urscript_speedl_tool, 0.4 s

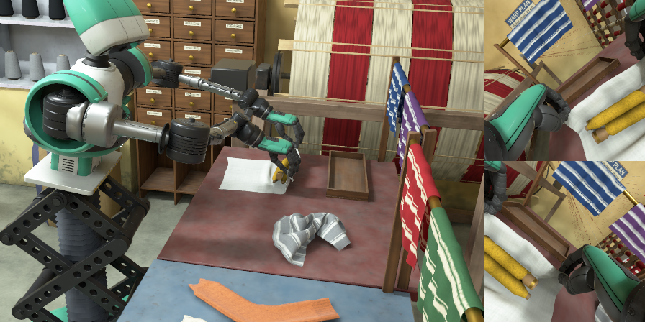R 163 645 1473, 34 94 -2, 94 -34 -5, 0, tips 16 44 122, 20 58 125, 4 59 125, -13 54 122, -28 55 109. L 199 637 1677, 37 92 -10, -89 38 26, 0, tips 14 -50 120, 21 -56 125, 5 -54 123, -13 -52 122, -28 -54 109. Base. Camera 1513, 1 39 92, 100 -3 0

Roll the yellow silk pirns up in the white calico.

speedl(in_tool([0.007, -0.059, -0.013, -0.42, 0.01, 0.00]), a=5) # right
rq_move(255) # right
set_thumb([0.000, 0.000, 0.000]) # right
set_index([0.000, 0.000, 0.000]) # right
set_middle([0.000, 0.000, 0.000]) # right
set_ring([0.000, 0.000, 0.000]) # right
set_little([0.000, 0.000, 0.000]) # right
speedl(in_tool([0.004, 0.056, -0.003, 0.34, 0.00, 0.00]), a=5) # left
rq_move(255) # left
set_thumb([0.000, 0.000, 0.000]) # left
set_index([0.000, 0.000, 0.000]) # left
set_middle([0.000, 0.000, 0.000]) # left
set_ring([0.000, 0.000, 0.000]) # left
set_little([0.000, 0.000, 0.000]) # left
set_base([0.000, 0.000, 0.000])
